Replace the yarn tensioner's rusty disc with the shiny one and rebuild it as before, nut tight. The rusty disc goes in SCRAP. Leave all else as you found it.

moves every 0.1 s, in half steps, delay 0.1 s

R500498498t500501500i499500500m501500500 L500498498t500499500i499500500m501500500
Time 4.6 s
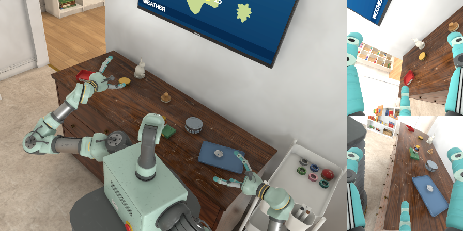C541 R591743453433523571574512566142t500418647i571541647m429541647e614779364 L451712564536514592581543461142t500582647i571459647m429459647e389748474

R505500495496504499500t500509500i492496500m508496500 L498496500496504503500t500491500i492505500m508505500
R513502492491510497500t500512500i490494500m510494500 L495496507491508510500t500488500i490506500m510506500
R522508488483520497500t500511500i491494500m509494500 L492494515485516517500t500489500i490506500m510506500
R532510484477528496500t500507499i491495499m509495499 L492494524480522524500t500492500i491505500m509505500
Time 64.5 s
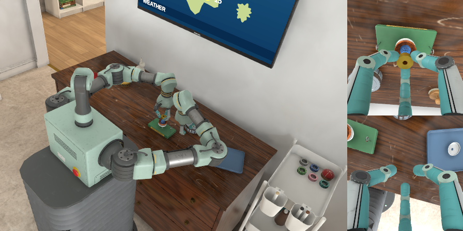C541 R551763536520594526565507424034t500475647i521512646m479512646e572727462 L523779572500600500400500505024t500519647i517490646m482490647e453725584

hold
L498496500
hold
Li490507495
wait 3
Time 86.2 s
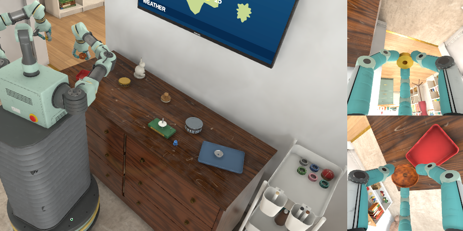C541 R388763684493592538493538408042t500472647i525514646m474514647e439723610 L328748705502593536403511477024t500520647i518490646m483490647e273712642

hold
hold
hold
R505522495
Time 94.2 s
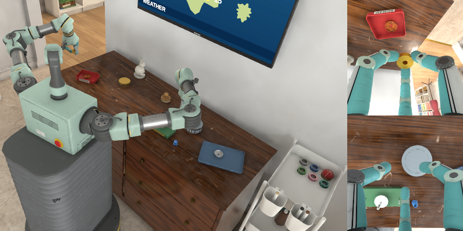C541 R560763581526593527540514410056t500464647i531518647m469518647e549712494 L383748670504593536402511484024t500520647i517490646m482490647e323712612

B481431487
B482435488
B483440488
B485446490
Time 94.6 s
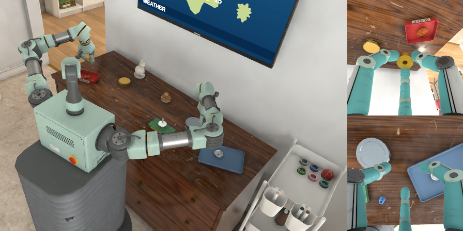C541 R584763555527593526537515408056t500464647i531518647m469518647e569712469 L410748650505593536401510488024t500520647i518491646m483490647e347712594

B487453491
B489462493
B491471494
B494480496
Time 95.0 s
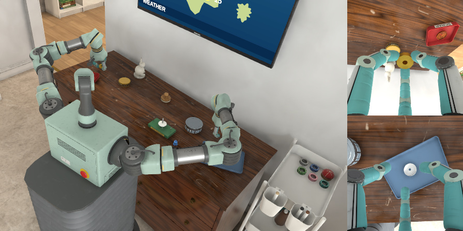C541 R600763536527593525535515407056t500464647i531518647m469518647e583712451 L428748635506593536401510490024t500520647i518491646m483490647e364712582

B497490498
hold
hold
hold
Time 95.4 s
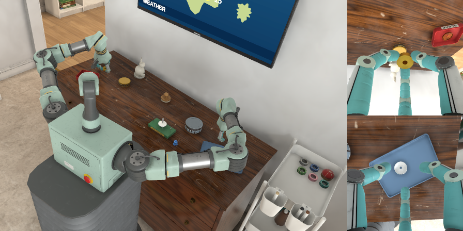C541 R604763531528593525534515407056t500464647i531518647m469518647e587712446 L433748631506593536401510491024t500520647i518491646m483490647e369712578

Lt499489495m512508494
hold
hold
hold
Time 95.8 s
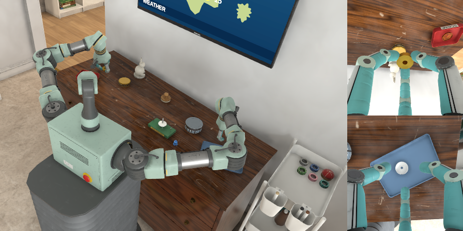C541 R603763531528593525534515407056t500464647i531518647m469518647e586712446 L432748632507593536401511491024t500520647i518490646m483490647e369712578

hold
R498516500495500507500
R496536501488500514500
R496564501479500522500
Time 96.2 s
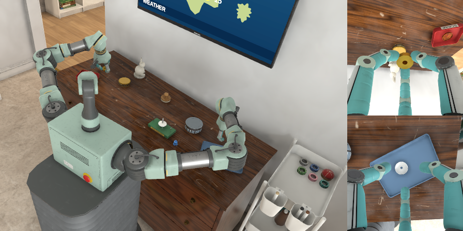C541 R604763531527593524534514407056t500464647i531518647m469518647e586712446 L433748632507593536401511491024t500520647i518490646m483490647e369712578

R496584503474500529500
R495594505471500531500
R495596505471502533500
R494588503476500526500
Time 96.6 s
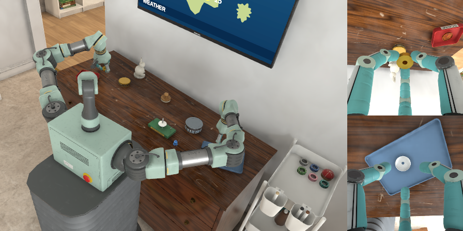C541 R603775531514598512532507406056t500464647i531518647m469518647e586715454 L433748632507593536401511491024t500520647i518490646m483490647e369712578

R496574501483500519500
R498546498492500512500
R498522498
hold
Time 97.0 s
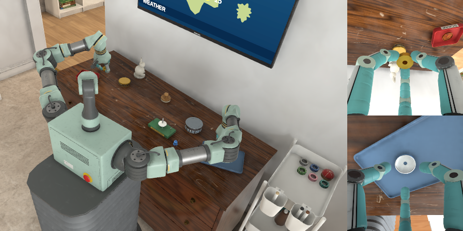C541 R602788532501600500532500405056t500464647i531518647m469518647e584721463 L433748632507593536401511491024t500520647i518490646m483490647e369712578

hold
hold
hold
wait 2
R498496498 Li489505495m511509494
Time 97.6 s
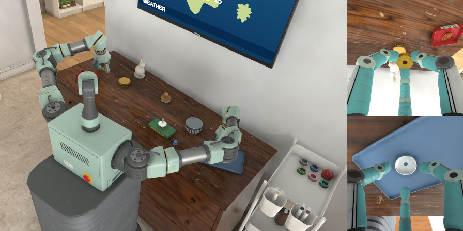C541 R602790532500600500532500405056t500464647i531518647m469518647e584722463 L432748632507593536401511491024t500520647i518490646m483490647e369712578

hold
hold
R500512498t500496500i503502500m497502500
R500526498
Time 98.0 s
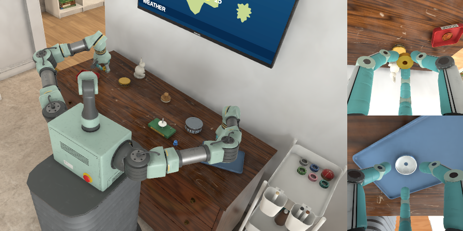C541 R601789532500600500531500405056t500464647i531518647m469518647e584722463 L432748632507593536401511491024t500519647i517489646m482491647e369712578

R499540496
R499542496
R499542496
R499536496 Lt499490496i490507495m513507494
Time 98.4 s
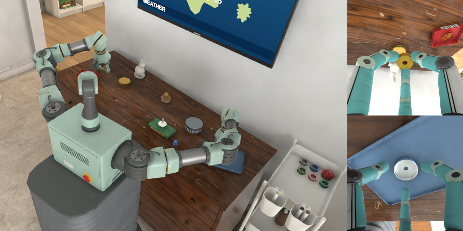C541 R602795532500600500531500405063t500461647i534520647m466520647e584725464 L433748632507593536401511491024t500519647i517489646m482491647e369712578

R500524498
hold
R500502498
hold
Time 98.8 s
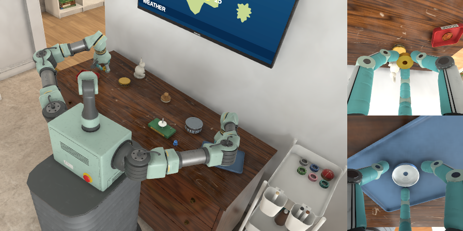C541 R602800532500600500531500405063t500461647i534520647m466520647e584727464 L433748632507593536401511491024t500519647i517490646m482490647e369712578

hold
Rt500506500i495497500m504497500
hold
Rt500506500i495497500m504497500
Rt500506500i495497500m505497500
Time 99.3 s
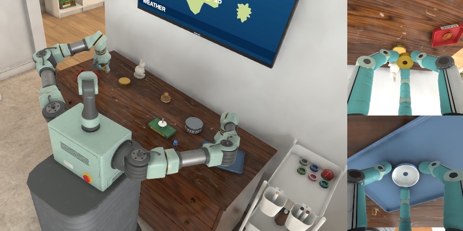C541 R602800532500600500532500405054t500466647i530517647m469518647e584728464 L433748632507593536401511491024t500519647i517490646m482490647e369712578

Rt500506500i495497500m505498500
Rt500506500i495497500m505498500
Rt500501500i499499500m501500500
Rt500506498i493495497m507496498
Rt500511496i486492494m513492495
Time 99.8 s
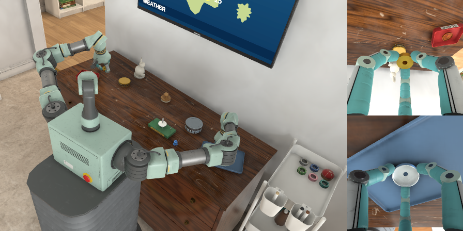C541 R602800532500600500531500405045t500471647i526516647m473516647e584727464 L432748632507593536401511491024t500519647i517490646m482490647e369712578

Rt500514494i482490492m518489492
R498484498502500498500
R496458499503500495500i484490493
R485430505510500488500
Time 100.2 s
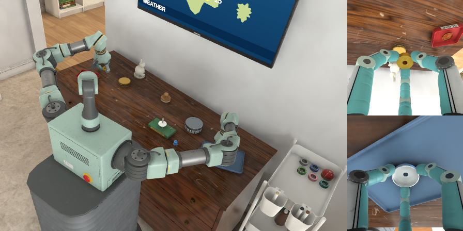C541 R602800532500600500532500405042t500472646i525515646m474515646e584727464 L433748632507593536401511491024t500519647i517490646m482490647e369712578

R466410512519500479500
R441410522528500473500
R419422534535500470500
R400438545536500474500
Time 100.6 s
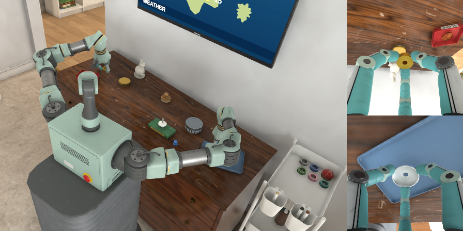C541 R598788534510599508532505405042t500472646i525515646m474515646e585721458 L433748632507593536401511491024t500519647i517490646m482490647e369712578

R385450554532500482500
R378454561523498492500
R373458564514498502500
R371460564509498507500
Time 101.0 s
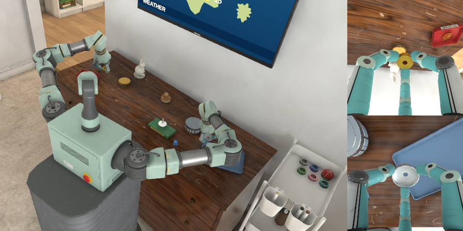C541 R581779542521594526533518407042t500472646i525515646m474515646e585719458 L432748632507593536401511491024t500519647i517490646m482490647e369712578

R371464564506498509500
R371466564506498509500
R371468564506498511500
R371468564500498512500
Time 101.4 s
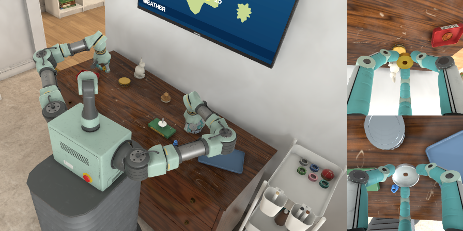C541 R560773554518594531534523409042t500472646i525515646m474515646e581716472 L432748632507593536401511491024t500519647i517490646m482490647e369712578

R375468564487498516500
R379470563475498518500
R387470562463498520500
R398490556458500517500
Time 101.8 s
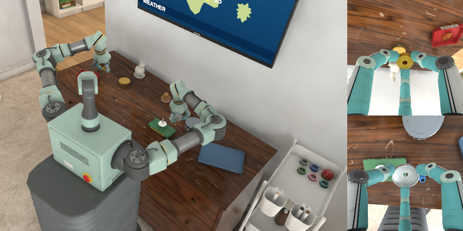C541 R540768564510596526533522408042t500472646i525515646m474515646e571713489 L432748632507593536401511491024t500519647i517490646m482490647e369712578

R415520547458500515500
R438550531467500510500
R466564516
R487556504
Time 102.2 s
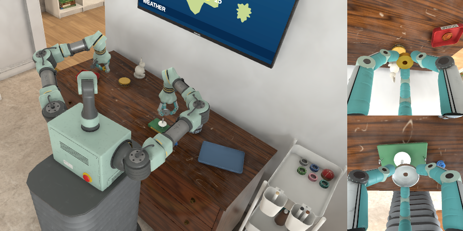C541 R524770572501600503531503405042t500472646i525515646m474515646e554711506 L432748632507593536401511491024t500519647i517490646m482490647e369712578

R498534498i485489493m518491493
hold
hold
R501498496500500500500
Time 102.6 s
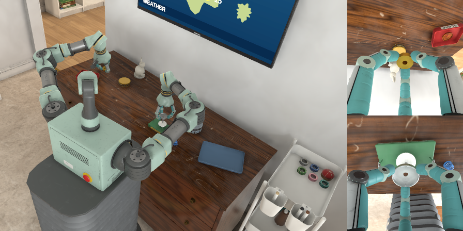C541 R522778573500600500532500405042t500472646i525515646m475515646e552716509 L433748632507593536401511491024t500519647i517490646m482490647e369712578

hold
hold
R504500497
R504504497
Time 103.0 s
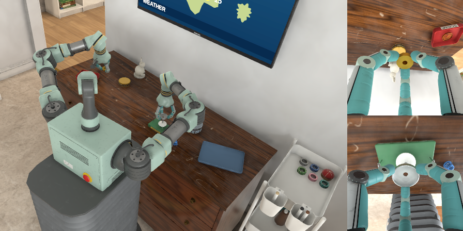C541 R522778573500600500532500405042t500472646i525514646m475515646e552716509 L432748632507593536401511491024t500519647i517490646m482490647e369712578

R504508497
R504512497
R502512498
R502512498
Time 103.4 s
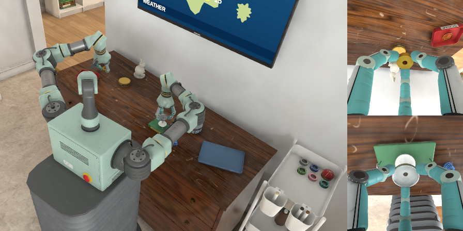C541 R523779573500600500532500405042t500472646i525514646m475515646e553717509 L432748632507593536401511491024t500519647i517490646m482490647e369712578

R500512498 Lt499490496i490508495
R502496498t500512496i483490493m516490493
hold
hold
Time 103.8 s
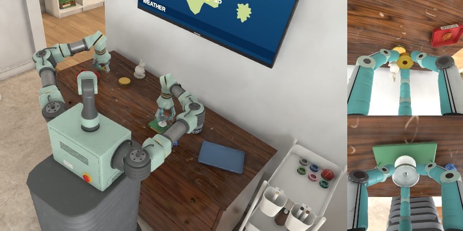C541 R523781573500600500532500405042t500472646i525515646m474515646e552718509 L432748632507593536401511491024t500520647i518491646m482490647e369712578

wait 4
R499498496
hold
R499500496
Lt499490495i489506494
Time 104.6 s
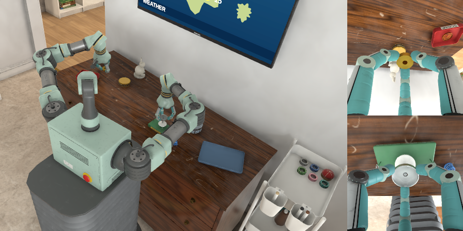C541 R523780573500600500532500405042t500472646i525515646m474514646e553717509 L432748632507593536401511491024t500520647i518491646m483490647e369712578

hold
R499500496
R499500496
R499504496
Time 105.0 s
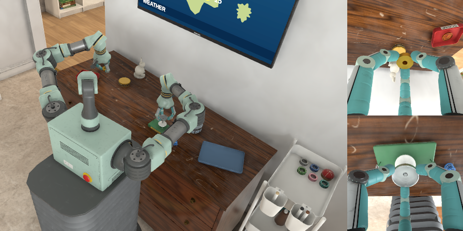C541 R523780573500600500532500405042t500472646i525515646m474514646e553717509 L432748632507593536401511491024t500520646i518490646m482490647e369712578

R502508498
R502510498
R502512498
R499512496i485490493m518491492
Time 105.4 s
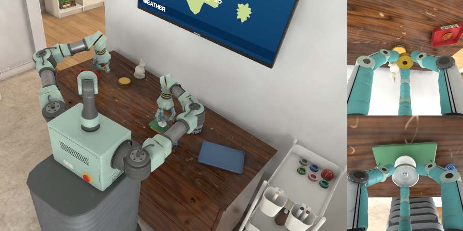C541 R523782573500600500532500405042t500472646i525515646m474514646e553718509 L432748632507593536401511491024t500520646i518490646m482490647e369712578

R499512496
R499512496
R502512498
R502514498
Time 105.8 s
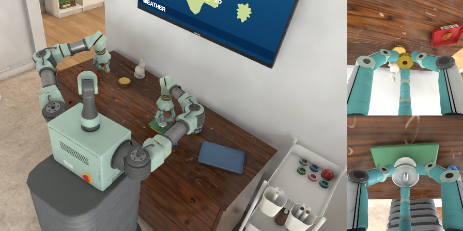C541 R523784573500600500532500405042t500472646i525514646m475515646e553720509 L432748632507593536401511491024t500520646i518490646m482490647e369712578

R501496496
Rt500513495m516491493
hold
R500496498
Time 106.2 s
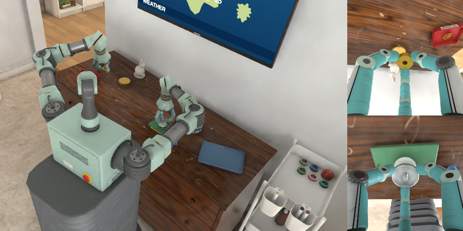C541 R523784573500600500532500405042t500472646i525514646m475515645e553720509 L432748632507593536401511491024t500520646i518490646m482490647e369712578

hold
hold
hold
R499498496
R499500496
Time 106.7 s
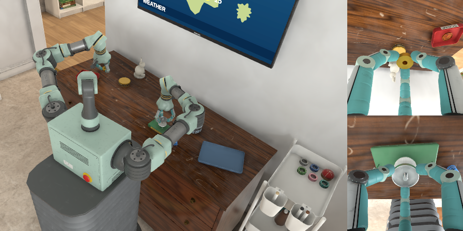C541 R523784573500600500532500405042t500472646i525514646m475515645e553720509 L432748632507593536401511491024t500520646i518490646m482490647e369712578

R499500494
R499500494
hold
R499500496
R499502496
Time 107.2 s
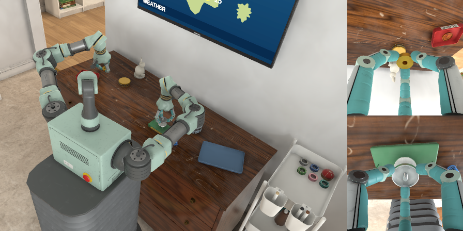C541 R523784573500600500532500405042t500472646i525514646m475515645e553720509 L432748632507593536401511491024t500520646i518490646m482490647e369712578

R499504496
R500506498i484492494m515491494
R500508498
R499510496
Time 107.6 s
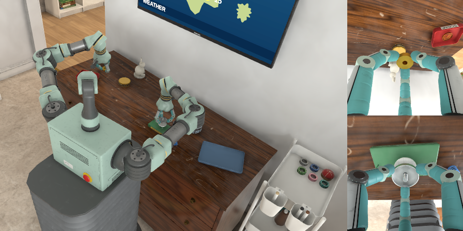C541 R523785573500600500532500405042t500472646i525514646m475515646e553720509 L432748632507593536401511491024t500520646i518490646m482490647e369712578

R499510496
R499510496
R499510496
Lt499490496i490506495m512509493
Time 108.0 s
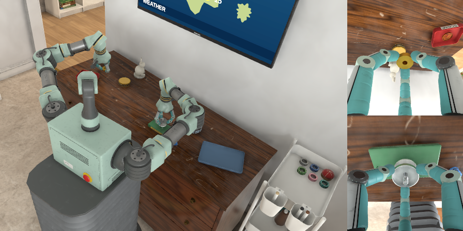C541 R523787573500600500532500405042t500472646i525515646m474514646e553722509 L432748632507593536401511491024t500520646i518490646m482490647e369712578

hold
hold
Rt500511496i486492495m513492495
R501498496500502500500t500505498i494497498m506497498
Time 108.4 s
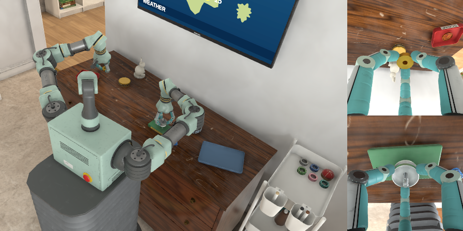C541 R523788573500600500532500405042t500472646i525515646m474515646e553722509 L432748632507593536401511491024t500520647i518490646m482490646e369712578

Rt500499500i501500500m499500500
Rt500498500i501501500m498501500
R499496496500502500500t500497500i502502500m498501500
R500492498t500497500i503502500m497502500
R500474498m498501500
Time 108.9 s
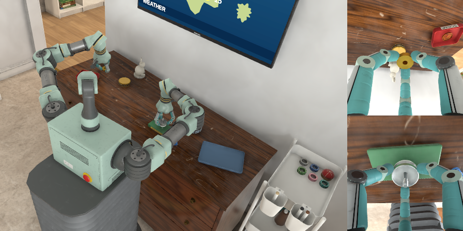C541 R523788573500600500531500405047t500469647i527516647m472516646e553722509 L432748632507593536401511491024t500520647i518490646m482490646e369712578

R502452498t500498500
R501432496502500500500t500498500
R503422491506500499500m499501501
R512420478518500497500
